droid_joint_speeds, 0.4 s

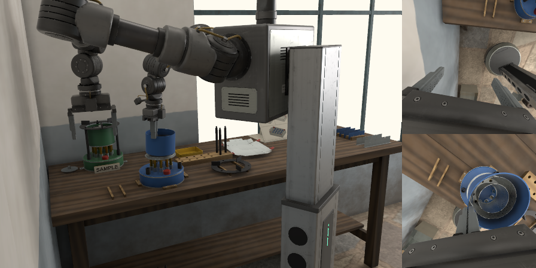R joints 101 -11 -118 78 -62 12 -17, 527 47 220, 7 1 -100, 31 -95 1, 1. L joints 124 58 -124 121 -77 12 112, 431 401 321, 0 0 -100, -61 -79 0, 110. Torso joints 854. Base. Camera -478 1051 582, 59 -77 -25, -80 -60 -3

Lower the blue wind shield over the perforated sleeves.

[-0.03, -0.01, -0.02, -0.04, 0.02, -0.01, -0.02, 1.00, 0.00, 0.00, 0.00, 0.00, 0.00, 0.00, 0.00, 0.00, 0.000, 0.000, 0.000, 0.000]
